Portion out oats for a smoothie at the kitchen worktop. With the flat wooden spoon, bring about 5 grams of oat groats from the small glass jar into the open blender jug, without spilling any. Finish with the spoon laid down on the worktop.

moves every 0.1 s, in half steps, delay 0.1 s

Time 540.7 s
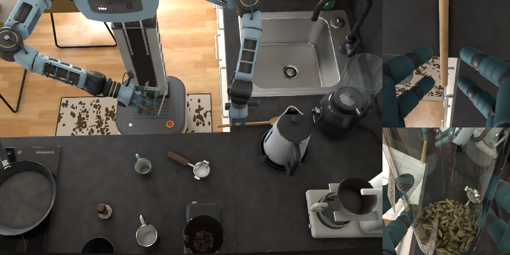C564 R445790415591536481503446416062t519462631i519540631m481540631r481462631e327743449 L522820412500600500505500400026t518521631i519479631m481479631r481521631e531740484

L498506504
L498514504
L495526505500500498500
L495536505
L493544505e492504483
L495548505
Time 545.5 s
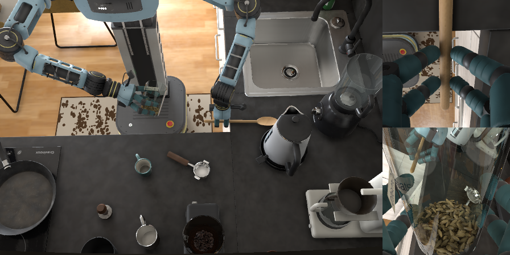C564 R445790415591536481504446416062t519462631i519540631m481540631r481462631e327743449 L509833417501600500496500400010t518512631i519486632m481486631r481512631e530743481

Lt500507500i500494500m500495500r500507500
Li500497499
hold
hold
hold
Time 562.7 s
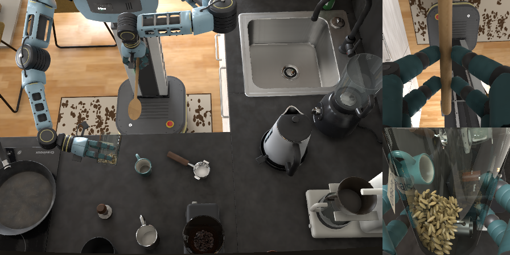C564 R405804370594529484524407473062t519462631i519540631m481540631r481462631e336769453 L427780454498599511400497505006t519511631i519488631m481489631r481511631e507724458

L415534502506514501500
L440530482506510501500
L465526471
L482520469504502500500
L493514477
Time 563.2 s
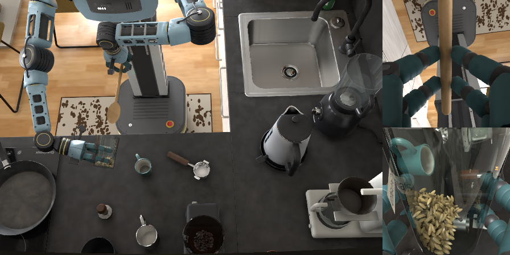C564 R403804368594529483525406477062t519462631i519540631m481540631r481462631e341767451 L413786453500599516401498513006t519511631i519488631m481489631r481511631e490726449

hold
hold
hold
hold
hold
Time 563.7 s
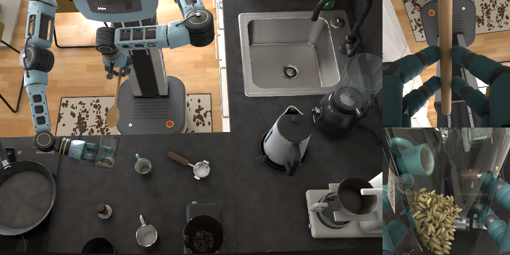C564 R403804368594529483525406477062t519462631i519540631m481540631r481462631e341767451 L412787451500599516401497514006t519511631i519488631m481489631r481511631e489728448

hold
R503498506 L502502502
hold
hold
hold
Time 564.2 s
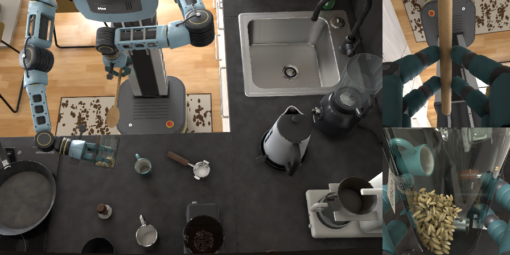C564 R404804368594529483525406477062t519462631i519540631m481540631r481462631e340767451 L413787451500599516401497513006t519511631i519488631m481489631r481511631e489728448

hold
hold
L502500502
hold
hold
L500500496502500500500
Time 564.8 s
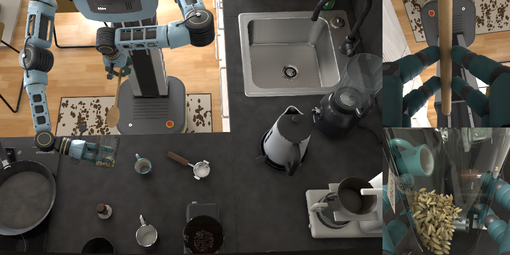C564 R404804368594529483525406477062t519462631i519540631m481540631r481462631e340768451 L413787451500599516401497513006t519511631i519488631m481489631r481511631e489728448

L500498486506500501500
L496492467510500499500
L494488451516502498500
R501500504 L492486435520502499500
L489486424525502497500
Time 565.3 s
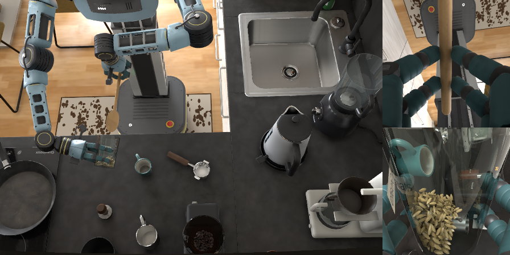C564 R404804369594530483525406477062t519462631i519540631m481540631r481462631e340768451 L412786445500597523401497514006t519511631i519488631m481489631r481511631e488729447

L490490420523500497500
L490494422520500499500
L491502430516500498500
R501498506500498500500 L494508439512500499500
L494512449
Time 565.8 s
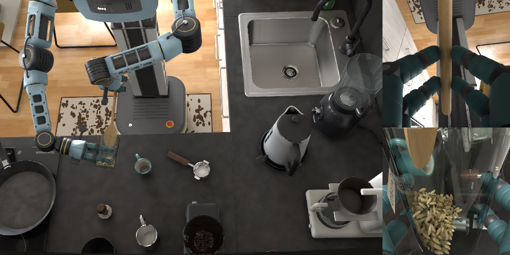C564 R404804368594529483525406477062t519462631i519540631m481540631r481462631e340768451 L410784430502593537401497514006t519511631i519488631m481489631r481511631e478732445

R501498504 L496514455504500499500
R501498504500500500500 L497514461
L497512463
L496512467
L496512471496500501500
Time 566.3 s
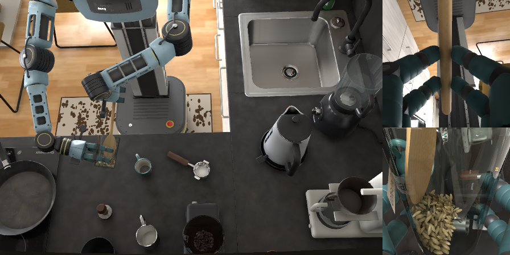C564 R404804368594529483525406477062t519462631i519540631m481540631r481462631e341767451 L409786421503591540401497513006t519510631i519488631m481489631r481511631e470734444

R501498506496500501500 L497516477494500501500
R501498506492500501500 L500520484490500503500
R501498506488500502500 L501526494484500502500
R500498504484500502500 L502532502479500503500
R501498504482500502500 L503536508475500503500
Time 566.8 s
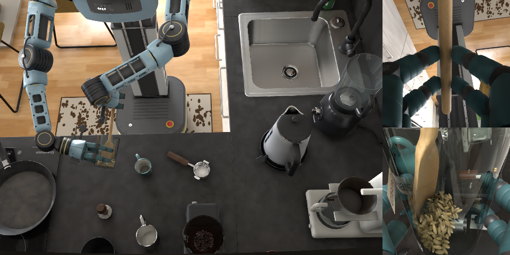C564 R404804368594529482526405481062t519462631i519540631m481540631r481462631e339768452 L408790417502594535401497514006t519510631i519488631m481489631r481512631e468735444

R501498504482500502500 L504536513475500503500
R501496504486500502500 L504530515475500503500
R501496504490500501500 L502524514477500503500e530486504
R500498504494500501500 L502518514479500503500e526486503
L502514514481500504500
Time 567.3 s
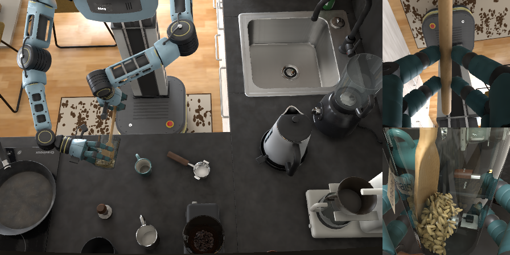C564 R404803368594528479527404490062t519462631i519540631m481540631r481462631e337770453 L409796418500598520401497514006t519511631i519488631m481489631r481511631e475735445

L502514512481500504500
L503516510479500503500
R501500504502500500500 L501522508477500503500
L501528506475500503500
R501500504504500499500 L500534504473500505500
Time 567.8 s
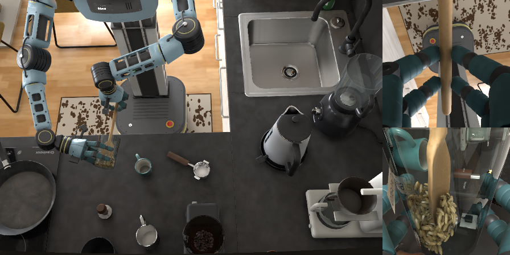C564 R404803368594529479527404491062t519462631i519540631m481540631r481462631e337770453 L409799420498600506401497515006t519511631i519488631m481489631r481512631e480733445

R500500504504500499500 L500540500473500505500
R500498504506500499500 L500544498471500504500
L500546498471500504500
R501498504506500501500 L500544500469500504500
R501500504506500501500 L500542500471500504500
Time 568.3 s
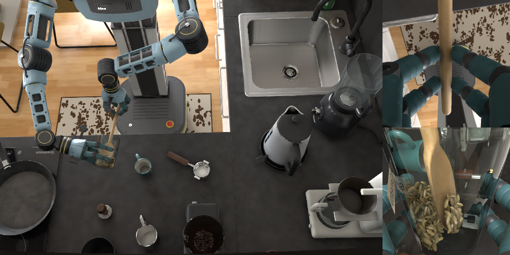C564 R404803368594528480526404488062t519462631i519540631m481540631r481462631e338769453 L409807418495599488401497515006t519511631i519488631m481489631r481512631e482734446

L500538500475500503500
R501500504504500500500 L500532500479500503500
L502520502t500488495m500517493
R500500504504500499500 L501508506494500501500
R500500504504500499500 L503496510502500500500
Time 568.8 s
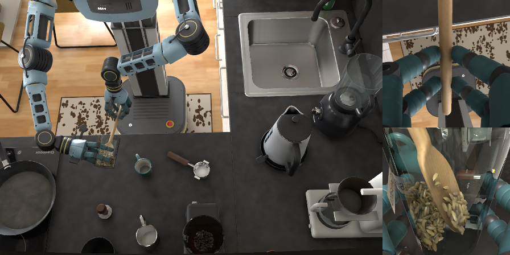C564 R404804368594529481527405485062t519462631i519540631m481540631r481462631e339769452 L408813418493596474401497515006t519511631i519488631m481489631r481511631e483736446

R499500506506500499500 L502488516508500499500
R501500506508502499500 L503482521512500498500
R499500506512502499500 L505478527514500498500
R500500504512500499500 L504474535516500498500
R500500504512500498500 L505474543514500498500
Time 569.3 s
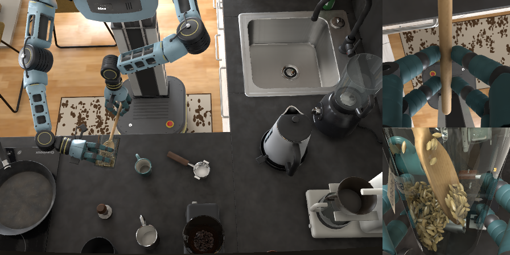C564 R404804369594529482526406479062t519462631i519540631m481540631r481462631e339768452 L409811421494598480401497515006t519511631i519488631m481489631r481512631e484735446

R501500504512500498500 L507474553512500499500
R503500504512500498500 L508476562508500499500
R501498504512500499500 L509474570
R501498506512500499500 L511476574504500499500
R499500506512500499500 L511476574e515478506
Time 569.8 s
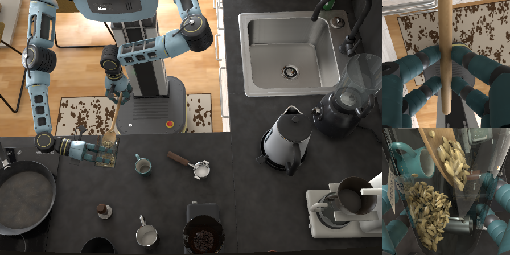C564 R404804368594529485524407472062t519462631i519540631m481540631r481462631e343766450 L410805432495599487401497515006t519511631i519488631m481489631r481511631e486732447

R499500506512500499500 L509478572504500499500e511478505
R501500506512500499500e544476487 L508480564e507478505
R501500508510500499500 L507484553
L505490539
Re513492496 L503494523502500500500
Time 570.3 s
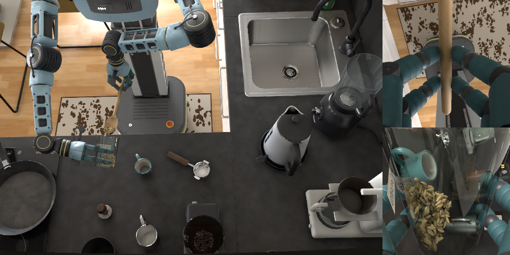C564 R404804369595530487524410464062t519462631i519540631m481540631r481462631e349763449 L412801444495599488401497515006t519511631i519488631m481489631r481512631e488729448

hold
hold
hold
hold
R501498506
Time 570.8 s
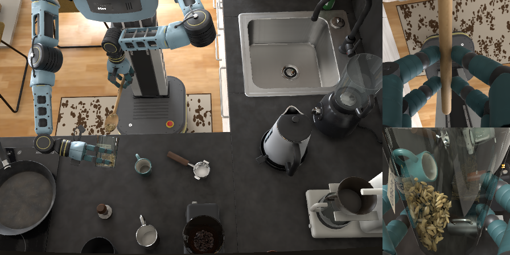C564 R404804369595530488524410464062t519462631i519540631m481540631r481462631e351763448 L412801445495599489401497515006t519511631i519488631m481489631r481512631e489728448

hold
hold
hold
hold
hold
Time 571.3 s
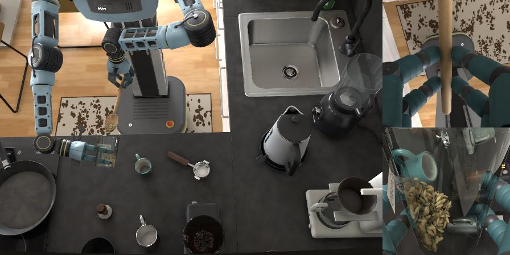C564 R404804369595530488524410464062t519462631i519540631m481540631r481462631e351763448 L412801445495599489401497515006t519511631i519488631m481489631r481512631e489728448

hold
L501500506
L501498510498500500500
L504494517
L505490523496500500500
L511486524496498500500
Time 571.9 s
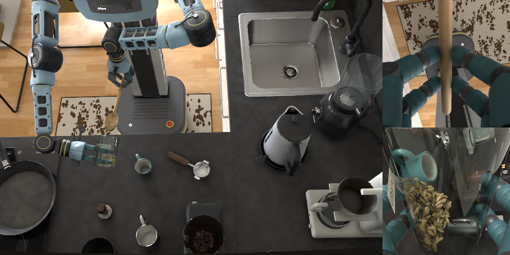C564 R404804369595530488524410464062t519462631i519540631m481540631r481462631e351763448 L412800446495599489401497515006t519511631i519488631m481489631r481512631e489728448

L517482522496494500500i500519491m500517491r500484493
L524476515496490500500
L533472510496484500500
L544466499498480500500
L552462488498476500500
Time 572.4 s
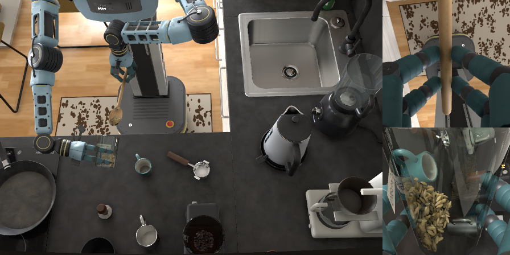C564 R404804369595530488524410464062t519462631i519540631m481540631r481462631e351763448 L416796450496599486401498511006t519511631i519488631m481489631r481512631e492725449

R503498508502500500500e477508503 L562460473498470500500
R506496513504502499500e452524510 L569458462498466500500
R511496524510502497500e431532522 L572456453500464500500
R516492534515504496500e423534523 L575456449500462498500
R523490545519506494500 L575456447500462498500
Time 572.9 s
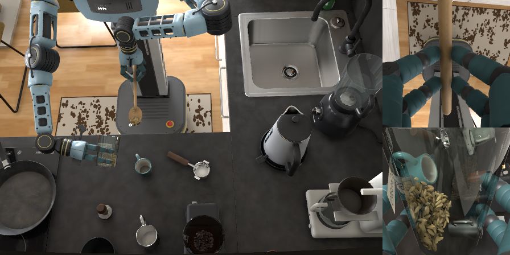C564 R405804370595530488523411462062t519462631i519540631m481540631r481462631e345766450 L428788444498599485400497491006t519511631i519488631m481489630r481512631e504722456

R529488556523506493500 L575456447498462498500
R536486567530508490500 L577454445498462498500
R543484576534508488500 L577454445498462498500
R548482583538508487500 L577454445498462500500
R550482587540508487500 L577456445498460500500
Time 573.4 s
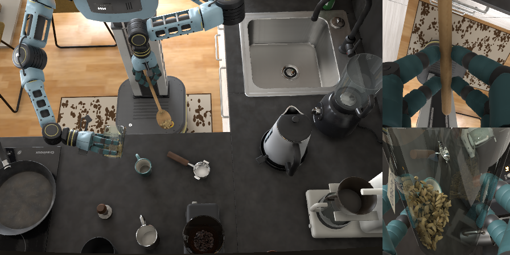C564 R411802379595527488517417447062t519462631i519540631m481540631r481462631e330772456 L442779433503599485406498466006t519511631i519488631m481489630r481512631e514721464

R551482589540510487500e454508527 L577456445498460500500
R550482587540510487500e459504523 L577456445500460498500
R546482582538508487500e465500520 L575454445500462498500e512486520
R541484576536508488500e474500515 L575454445500462498500
R536486565530506490500e480498512 L575454445498462498500
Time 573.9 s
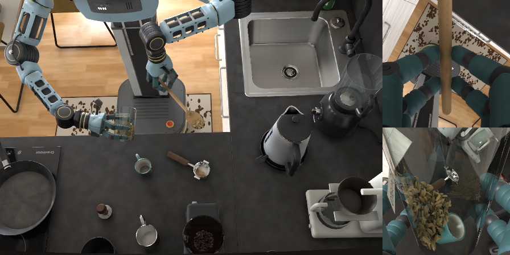C564 R421798395597522487506433426062t519462631i519540631m481540631r481462631e321774462 L457771422506599487418497443006t519511631i519488631m481489630r481512631e519721469

R531488556525506491500 L577454445498462498500
R525492545521504493500 L577454445498462498500
R520492537517502494500 L577454445498462498500
L575456445498462498500
L577456447498462500500
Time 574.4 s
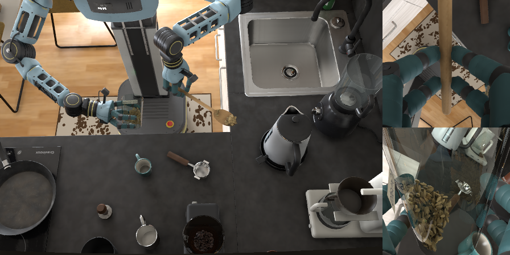C564 R427796406597519487499447415062t519462631i519540631m481540631r481462631e318775465 L473761411509599489435498424006t519511631i519488631m481489630r481512631e520719471

R501500506 L578458453498462500500
L583460462498464498500
L588462475498468498500
L595466486498470498500
L599468498498474498500
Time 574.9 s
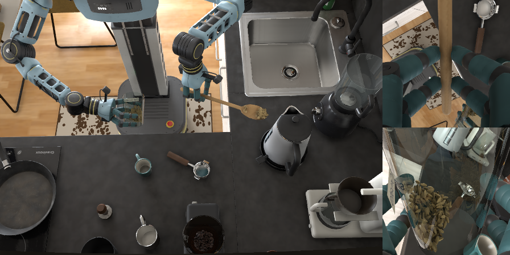C564 R428796407597518487499449414062t519462631i519540631m481540631r481462631e318775465 L488753401512599491456497410006t519511631i519488631m481489630r481512631e519718471

L605472511500476498500
L610476522500480498500
L615480532500482498500e526500537
L616480539498484498500
L618482541498484498500
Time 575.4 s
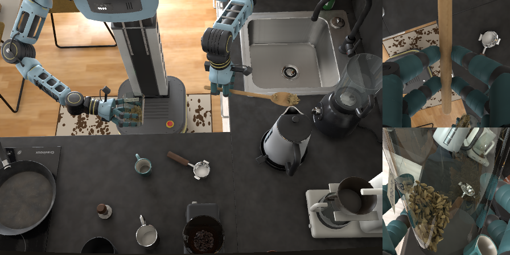C564 R428796407597518488499449414062t519462631i519540631m481540631r481462631e318775465 L509748403513599493470497405006t519511631i519488631m481489630r481512631e524718476

L618482543500484498500
L618482543500484498500
L618482543500484498500
L618482541500484498500
L614484538500486498500
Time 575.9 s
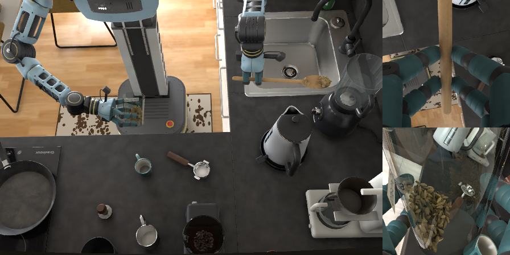C564 R428796407597518488499449414062t519462631i519540631m481540631r481462631e318775465 L533744410514599494481497402006t519511631i519488631m481489630r481512631e529720484

L612486536500486498500t500488494m500516493
L607490531500488500500
L603492527500490500500
L594496520500492500500
L587500515500494500500
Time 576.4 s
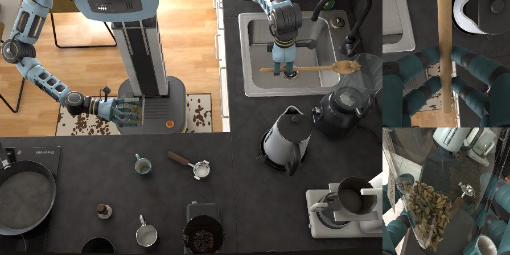C564 R428796407597518488499449414062t519462631i519540631m481540631r481462631e318775465 L555742416513599496490497401006t519510631i519488631m481489631r481512631e530720486

L573502509
L562504506500498500500
L548506502500500500500
L534504500
L522504501
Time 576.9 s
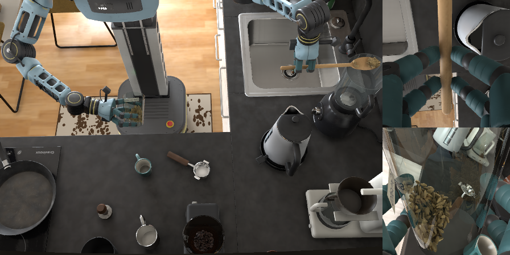C564 R428796407597518487499449414062t519462631i519540631m481540631r481462631e317775465 L570742418511599497493497400006t519510631i519488631m481489631r481512631e525718480

L512502501
hold
hold
hold
hold
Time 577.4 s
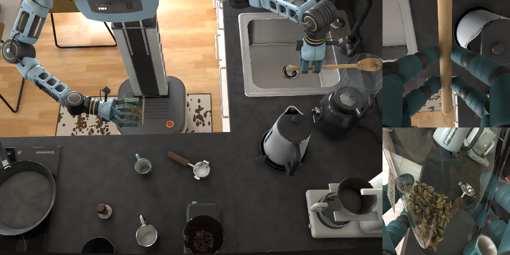C564 R428796407597518488499449414062t519462631i519540631m481540631r481462631e317775465 L574742417511599496492497400006t519510631i519488631m481489631r481512631e521716474

L495502505
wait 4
R496500501
R494500501
hold
hold
hold
